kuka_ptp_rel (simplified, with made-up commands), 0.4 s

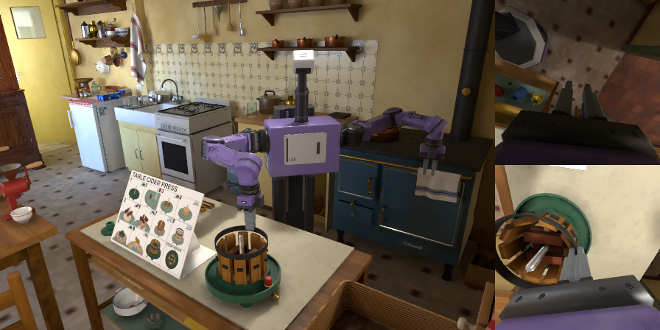R joints 104 43 80 68 -43 -114 -1, 616 -311 185, 2 0 -100, -89 45 -2, 3. L joints 76 122 113 122 -38 -118 11, 280 520 180, 0 0 -100, 51 86 0, 22. Torso joints 665. Base. Camera 1656 -404 794, -93 8 -35, 10 99 -4

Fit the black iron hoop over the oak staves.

R: PTP_REL {A1 -0.69, A2 -2.52, A3 -0.44, A4 -5.70, A5 4.52, A6 -3.02, A7 -1.41}
R: GRIP(0.2)
L: PTP_REL {A1 0.03, A2 0.05, A3 -0.01, A4 0.03, A5 0.01, A6 0.01, A7 -0.03}
